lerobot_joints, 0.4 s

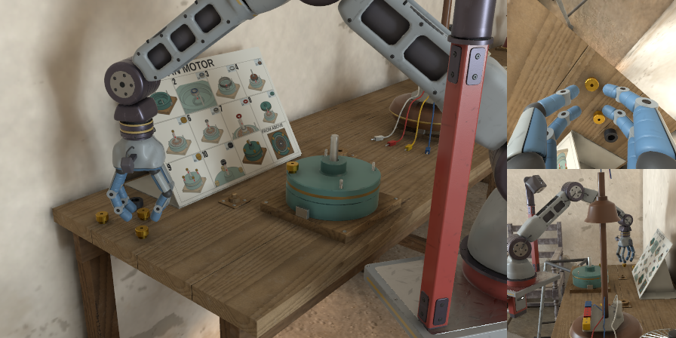R joints -59 45 81 0 53 -15, 654 563 50, 0 1 -100, 29 96 1, 34, tips 18 -25 146, 18 25 146, -18 25 147, -18 -25 147. Torso joints 298. Base. Camera -348 608 530, 90 -23 -38, -26 -97 0
{"j1.pos": -58.8, "j2.pos": 45.0, "j3.pos": 81.1, "j4.pos": 0.1, "j5.pos": 53.4, "j6.pos": -14.6, "grip.pos": 27, "thumb_x.pos": 18.2, "thumb_y.pos": -25.2, "thumb_z.pos": 146.4, "index_x.pos": 18.4, "index_y.pos": 24.9, "index_z.pos": 146.3, "middle_x.pos": -18.4, "middle_y.pos": 24.6, "middle_z.pos": 146.7, "ring_x.pos": -18.4, "ring_y.pos": -24.6, "ring_z.pos": 146.6, "t1.pos": 297.9, "forward.pos": 0.0, "left.pos": 0.0, "turn_left.pos": 0.0}

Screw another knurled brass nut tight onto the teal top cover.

{"j1.pos": -58.8, "j2.pos": 47.5, "j3.pos": 81.2, "j4.pos": 0.1, "j5.pos": 50.7, "j6.pos": -14.7, "grip.pos": 27, "thumb_x.pos": 17.9, "thumb_y.pos": -25.9, "thumb_z.pos": 146.2, "index_x.pos": 18.4, "index_y.pos": 25.7, "index_z.pos": 146.2, "middle_x.pos": -18.4, "middle_y.pos": 23.9, "middle_z.pos": 145.9, "ring_x.pos": -18.4, "ring_y.pos": -24.8, "ring_z.pos": 146.7, "t1.pos": 297.9, "forward.pos": 0.0, "left.pos": 0.0, "turn_left.pos": 0.0}
